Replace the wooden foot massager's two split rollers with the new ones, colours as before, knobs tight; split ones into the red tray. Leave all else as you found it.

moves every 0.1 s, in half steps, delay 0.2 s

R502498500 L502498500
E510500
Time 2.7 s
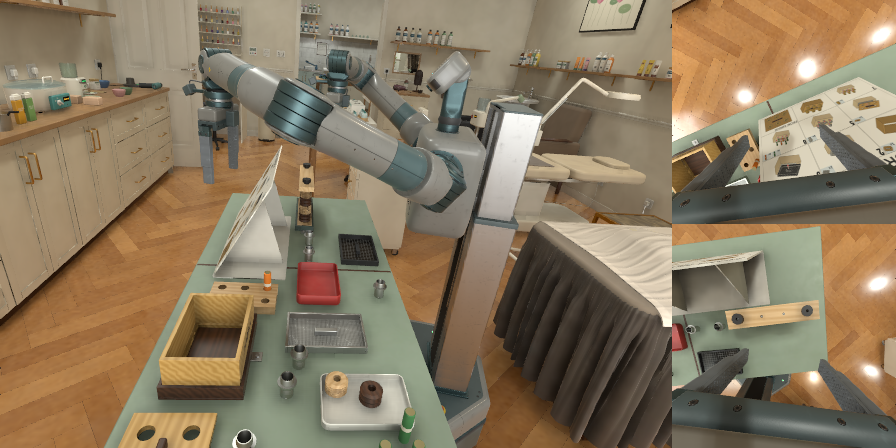C525 R505577586500600500521500598128e533523665 L431582494500600500521500598128e485527429

E535500
E569500
E598500
E611500
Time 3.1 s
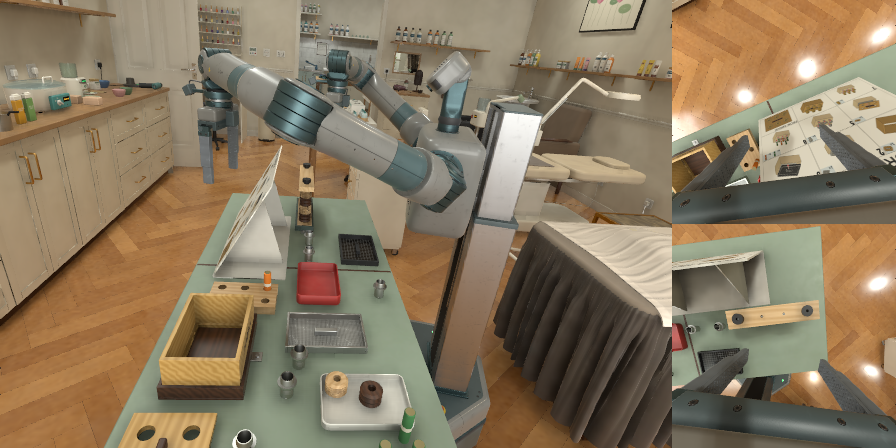C525 R505577586500600500521500598128e533523665 L431582494500600500521500598128e485527429

E605500
E579500
hold
hold
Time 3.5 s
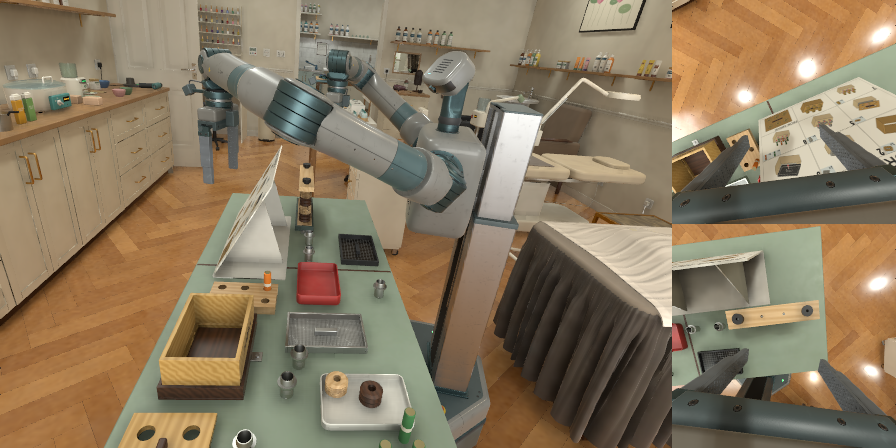C525 R505577586500600500521500598128e533523665 L431582494500600500521500598128e485527429

hold
hold
hold
hold
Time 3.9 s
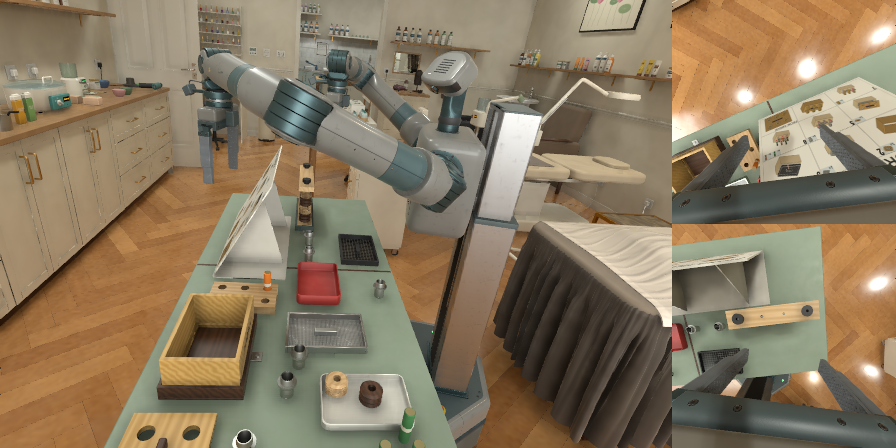C525 R505577586500600500521500598128e533523665 L431582494500600500521500598128e485527429

hold
L511488500500528500460
L519478501500558500460
L530468501500590500460
L535462499500610500460e505498493
L537458500500620500472
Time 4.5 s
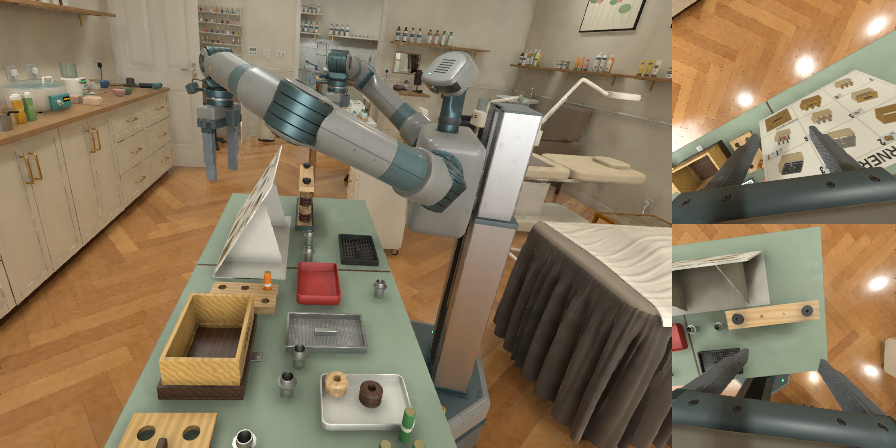C525 R505577586500600500521500598128e533523665 L432581494500600500535500594088e485527428

L539456499500624500500
L541460499500626500500
L544464498500626500500e507492492
L544466498500626500500e517480490
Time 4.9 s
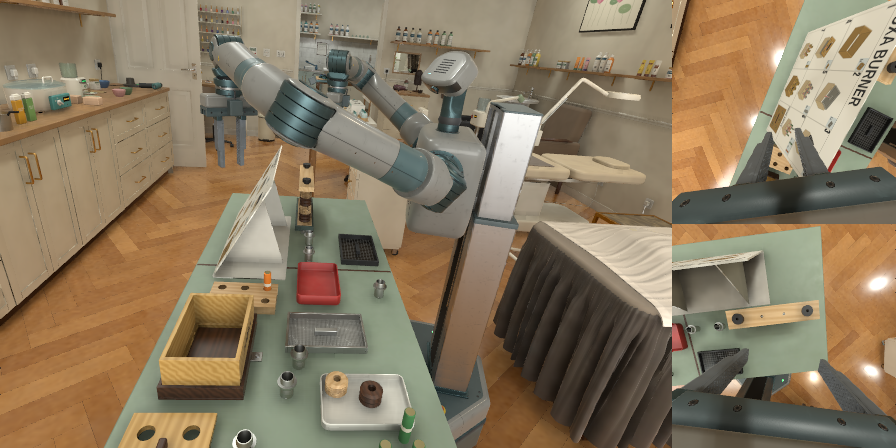C525 R505577586500600500521500598128e533523665 L438574494500600500587500549040e486527427

L546464499500624500500e523468492
L548466500500624500500e518478492
L548466500500626500500e520474493
L548468500500626500500e516480493
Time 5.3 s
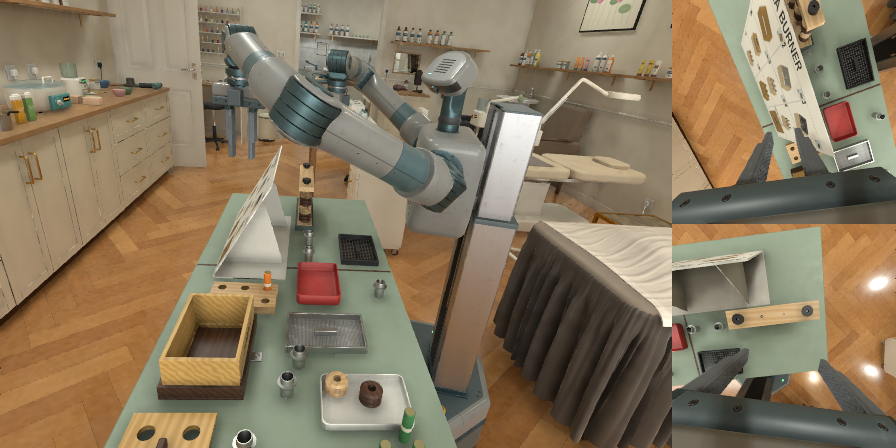C525 R505577586500600500521500598128e533523665 L446568494500600500597500474040e488525424

L544468498500622500500e520474493
L539472499500604500500e515482495
L530478499500580500500e507492499
L520486499500548500500
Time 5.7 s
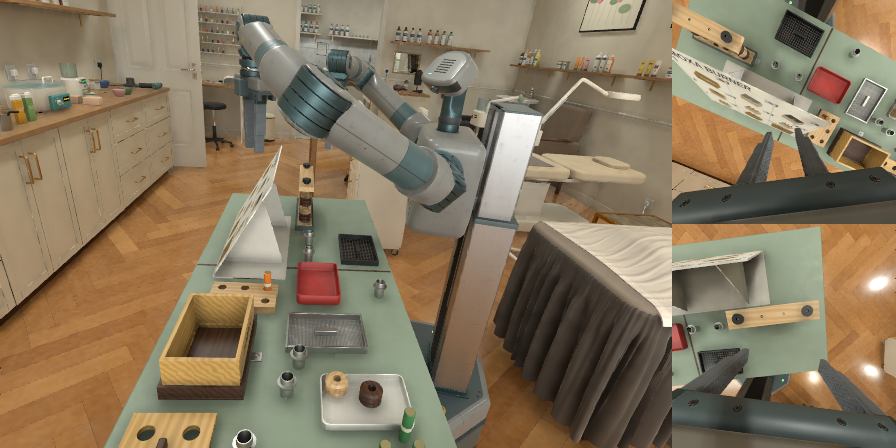C525 R505577586500600500521500598128e533523665 L454562494500600500544500410040e493520422

hold
L504498500
hold
L504498502500500500500
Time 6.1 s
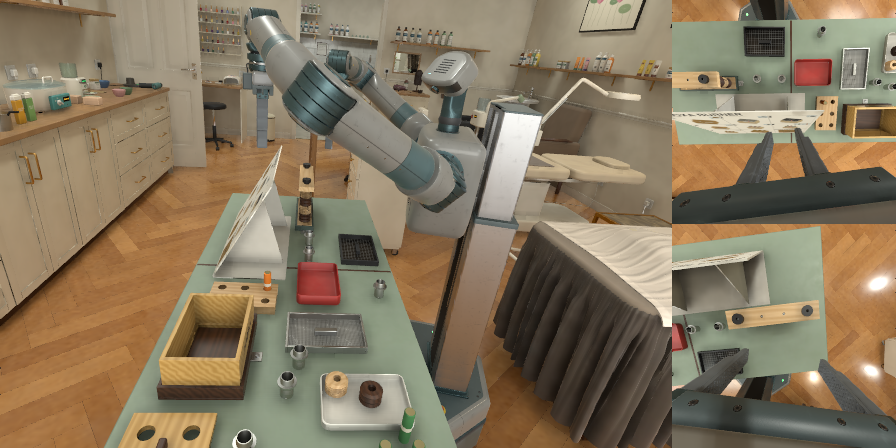C525 R505577586500600500521500598128e533523665 L457560494500600500517500401040e494520421

L502498501
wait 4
L504496502
hold
hold
L504498500
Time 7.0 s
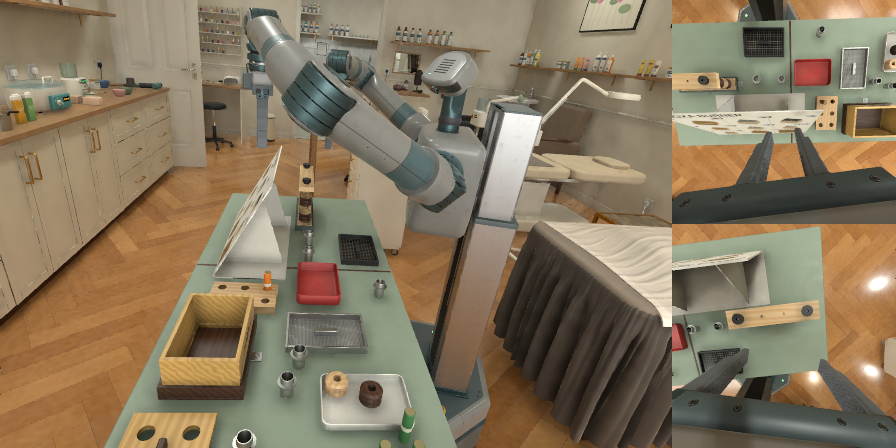C525 R505577586500600500521500598128e533523665 L457560494500600500517500401040e494520422

hold
hold
B499500500
B491498500
B476495500
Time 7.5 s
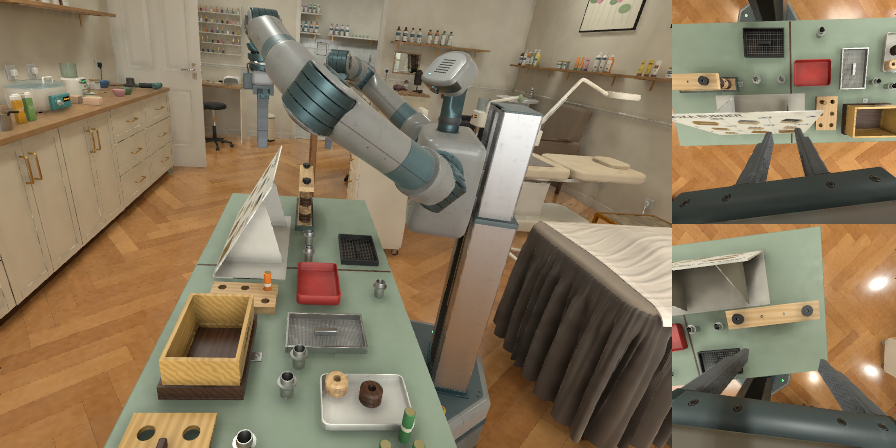C525 R505577586500600500521500598128e533523665 L458560494500600500517500401040e494520421

B461492500
B453491500
R510496502 B453491501
B462492501
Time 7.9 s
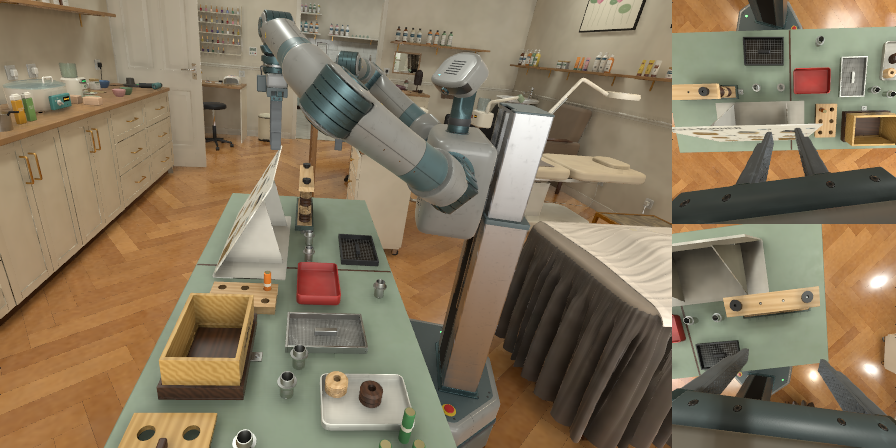C525 R520577586500600500521500598128e548522665 L473559493500600500517500401040e509519421

B477495500
hold
hold
hold
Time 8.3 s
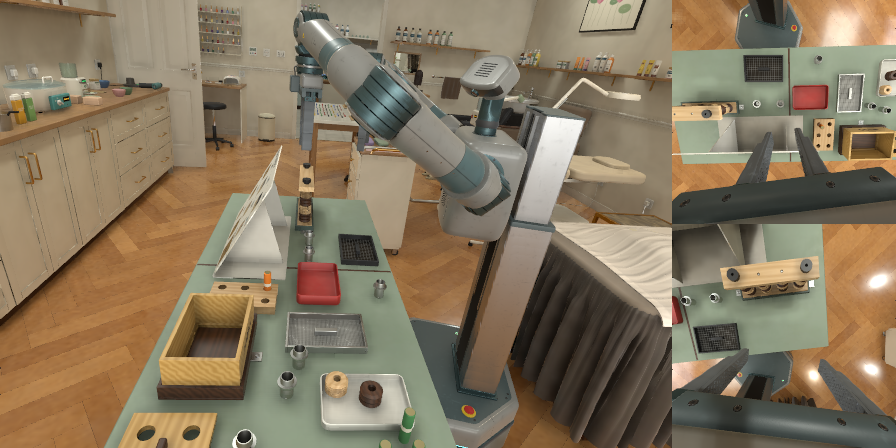C525 R531577586500600500521500598128e559523665 L484559493499600500517500401040e519520421

hold
hold
hold
hold
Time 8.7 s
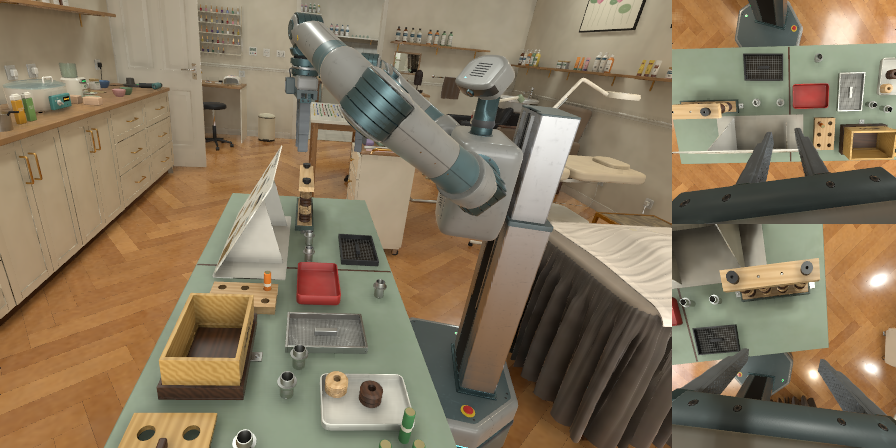C525 R530577586500600500521500598128e559523665 L483560493500600500517500401040e519520421

hold
hold
hold
hold
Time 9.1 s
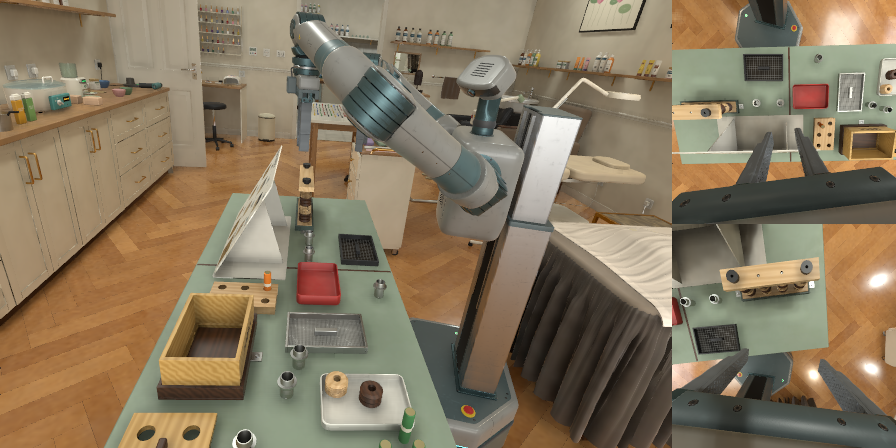C525 R530577586500600500521500598128e559523665 L483560493500600500517500401040e519520421

R492502503500532500460
R480506507500566500460
R469510511500600500460e512482498
R464514513500618500460e515476495
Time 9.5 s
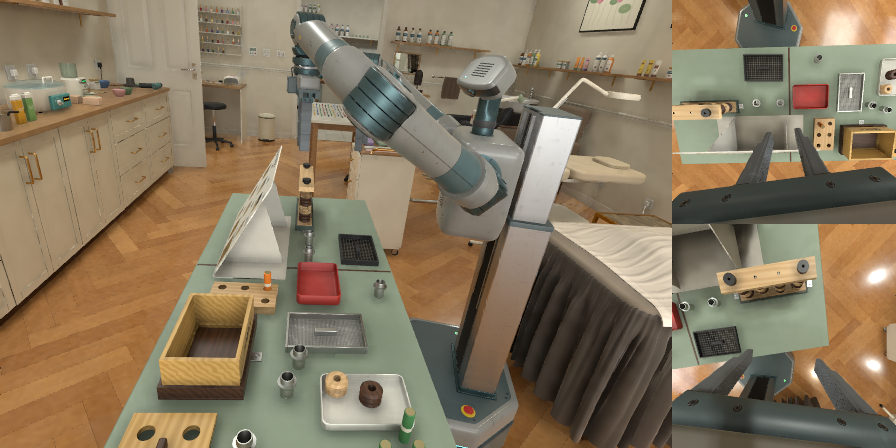C525 R529578586501600500537500593088e559522665 L483559493500600500517500401040e519520421

R461514516500630500461e516472493
R459514516502634501500e513472490
R459512516501636503500e512472487
R459514516501634503500e508474486 L502502505500502500500
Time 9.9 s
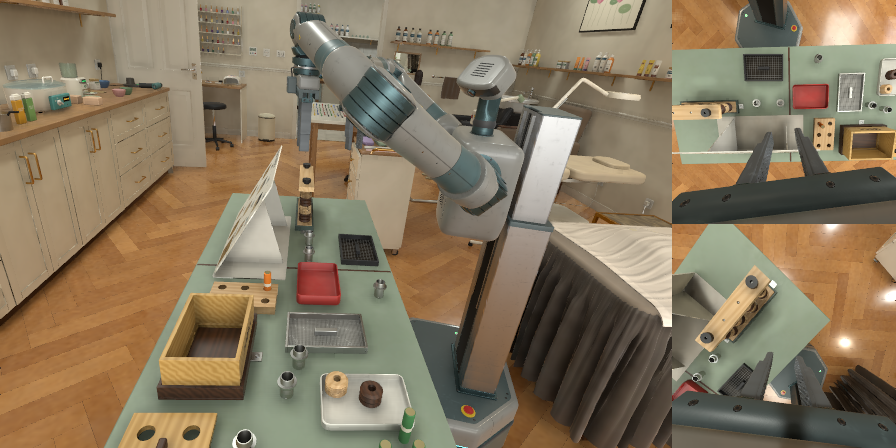C525 R523580588501600500586499551040e561519664 L483560493500600500517500401040e519520421

R459512516501634503500e507474483 L504512528500516500500
R459514516499634502500e504472480 L503528555500534500500
R459514516499636502500e503472477 L504544586500554500500
R459514516499636502500e502472475 L504554606500566500500
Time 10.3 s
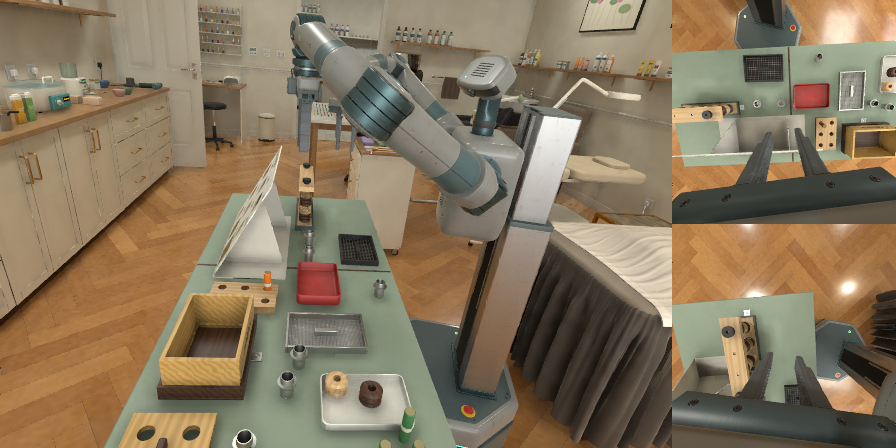C525 R514583591501600500592499462040e563512661 L484562497500600500509500400040e517520423

R459514516502636501500e499472471 L507558615500570500500
R459512516502634501500e498470469 L506560617500572500500
R459512516502634501500e497470466 L507558615502572501500
R460512514501634503500e495470464 L506560617502572501500
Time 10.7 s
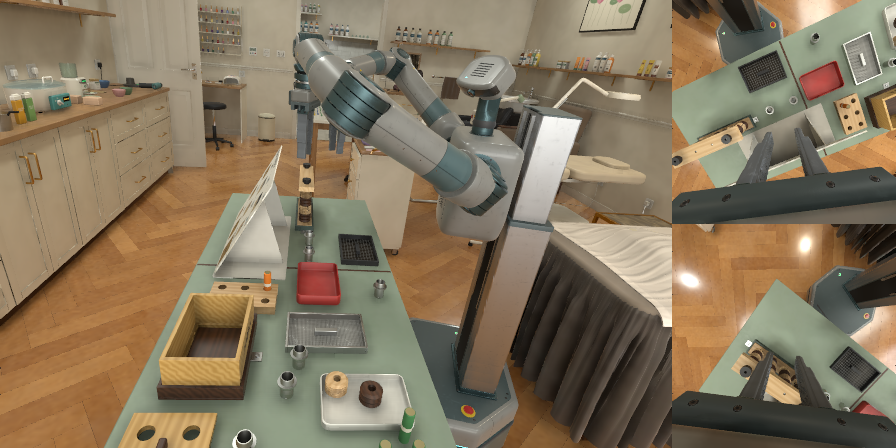C525 R508586594501600500543499410040e564508657 L484570514500600500473500404040e511522433

R459514516501636503500e492470460 L507560615502572501500
R460514514502636501500e492470456 L506560617502572501500
R459514516502636501500e489472452 L505560614502572501500
R460512514502634501500e486474449 L506558613502570501500
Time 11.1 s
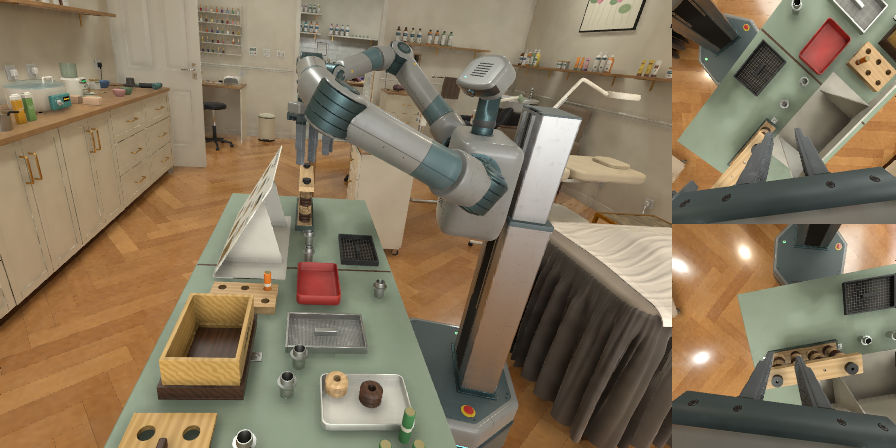C525 R499589597501600500453500412040e563501649 L485583537500600499430500429040e500528455

R460512514502634501500e485474446 L506550597502562501500
R458512513501634503500e481480447 L505540578502548501500
R460512514501632503500e475496462 L503522545502528501500
R461512512502628501500e473502465 L503508519
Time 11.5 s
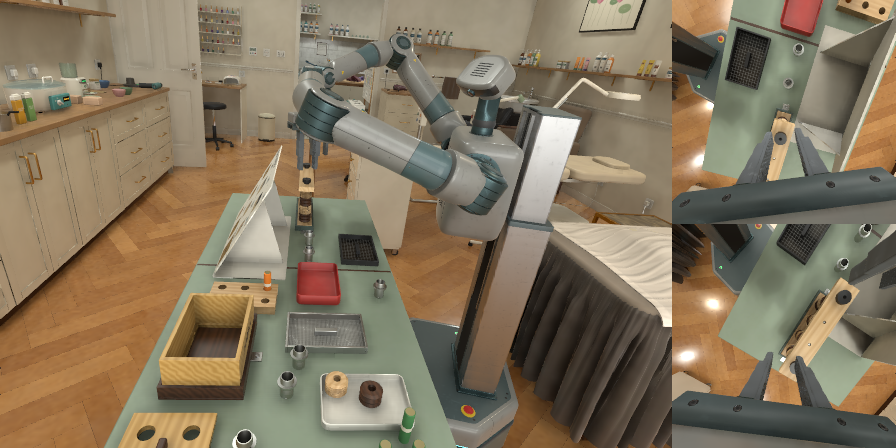C525 R491591600501600500403501475040e561496640 L485592555500600500408500461040e495535471

R467512512500612500500e472514484 L501500503
R473508508500592500500e473524502
R484504507500558500500e479526515
Re487518512
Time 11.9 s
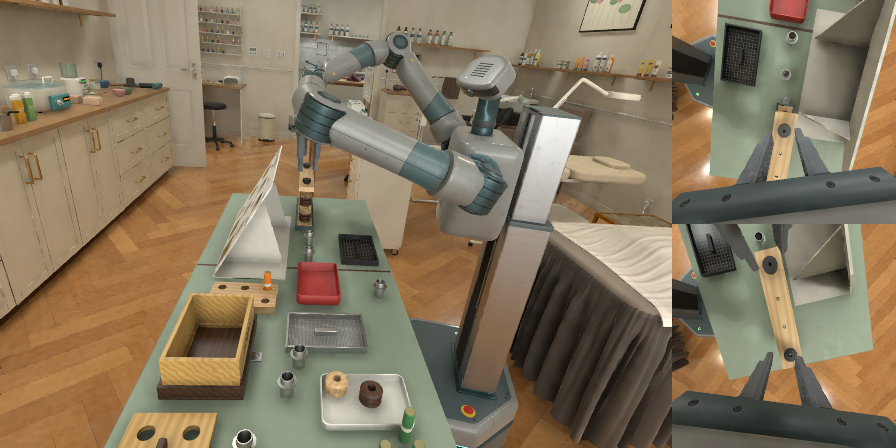C525 R485593602501600500408501538040e559497636 L485594557500600500406500466040e495536474

R500500500
hold
hold
hold
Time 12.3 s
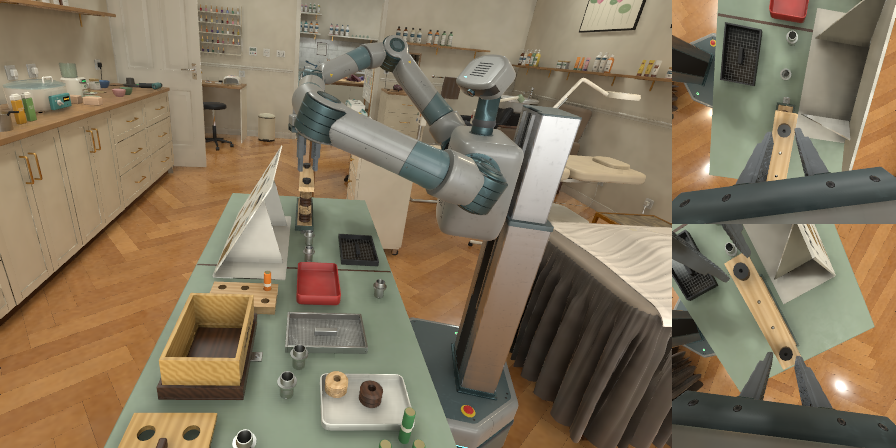C525 R484594602501600499416501555040e557499638 L485594558500600500406500466040e495536473

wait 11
R503496497
hold
hold
hold
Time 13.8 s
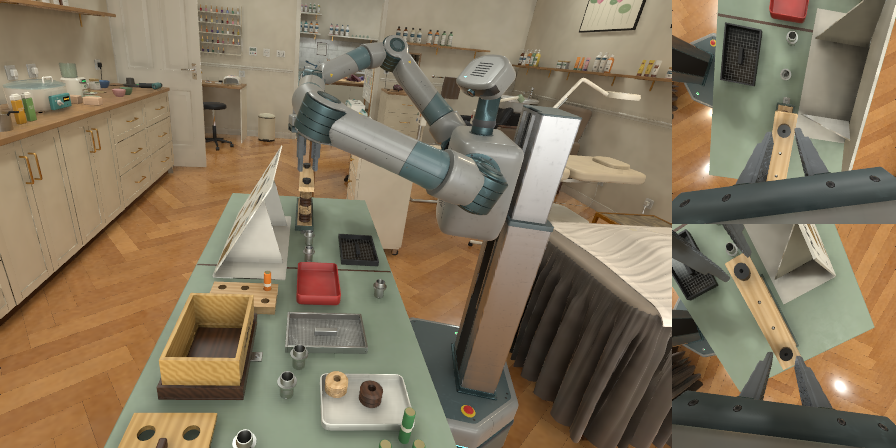C525 R484594602501600500416501554040e557499638 L485594557500600500406500465040e495536473

R500520500e485522511 L503520499
R497542501e476540522 L502542501
R497556501e472544521 L500558500
R497554501e475534514 L499556502
R500534500e483520504 L503536499
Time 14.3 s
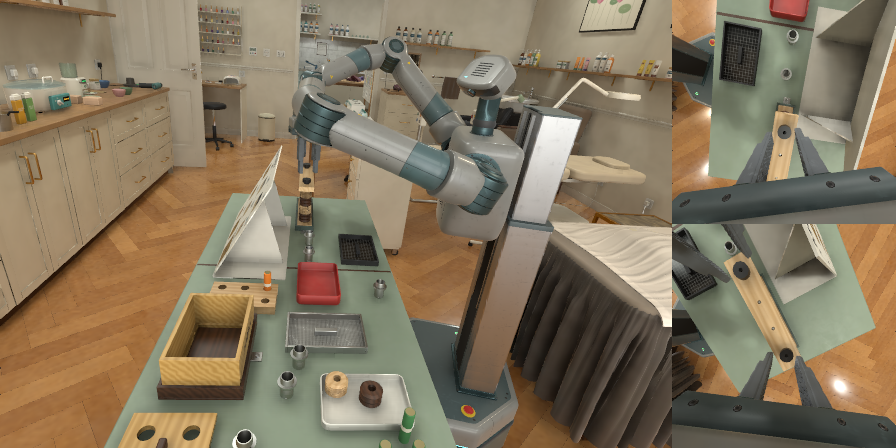C525 R484598602501600500416501554040e554504641 L485598557500600500406500465040e494539473

R503516499502500501482e489512500 L503514499499502502483
hold
hold
hold
